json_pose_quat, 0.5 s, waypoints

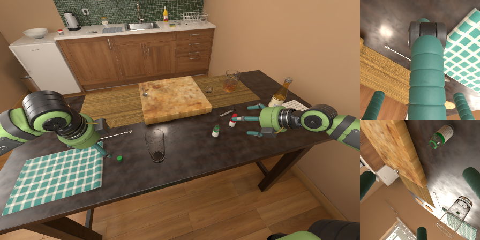R 471 -381 195, 72 31 -62, -56 -25 -79, 102. L 494 150 203, 36 -5 -93, -81 48 -34, 102. Camera 128 -22 607, 69 -20 -69, -27 -96 0
{"right": {"position": [0.471, -0.381, 0.195], "rotation": [0.366, -0.752, 0.492, -0.241], "gripper": 0.102}, "left": {"position": [0.494, 0.150, 0.203], "rotation": [0.143, -0.498, 0.847, -0.116], "gripper": 0.102}}

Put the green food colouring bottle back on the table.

{"right": {"position": [0.470, -0.382, 0.199], "rotation": [0.367, -0.752, 0.492, -0.241]}}
